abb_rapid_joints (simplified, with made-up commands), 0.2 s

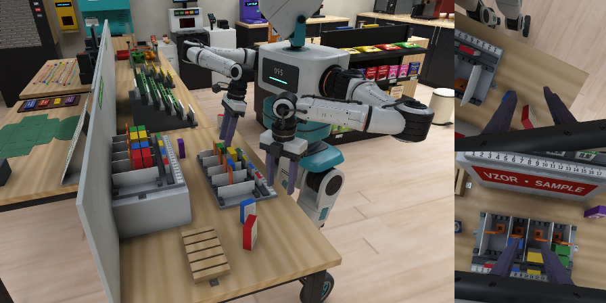R joints 102 16 -94 119 -94 90 -64, 372 -26 167, 25 -6 -97, -24 -97 -1, 50. L joints 93 69 -89 121 93 -94 -109, 377 302 149, 0 1 -100, -32 95 1, 60. Torso joints 397. Base. Camera 912 887 706, -45 -75 -49, -85 53 -3
T_ROB_R: MoveAbsJ [102.2,16.3,-93.9,118.6,-93.6,90.3,-64.0], v10, fine, tool0;
T_ROB_R: g_MoveTo 49.8;
T_ROB_L: MoveAbsJ [93.4,69.3,-88.7,121.4,93.2,-93.6,-109.2], v10, fine, tool0;
T_ROB_L: g_MoveTo 59.7;
Set_torso [397.0];
Set_base [0.0,0.0,0.0];

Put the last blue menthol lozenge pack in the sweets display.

T_ROB_R: MoveAbsJ [103.1,28.6,-93.7,127.9,-93.1,90.7,-67.0], v400, fine, tool0;
T_ROB_L: MoveAbsJ [94.6,64.5,-91.2,117.8,92.9,-91.9,-88.5], v150, fine, tool0;
Set_base [-0.2,0.0,0.0];
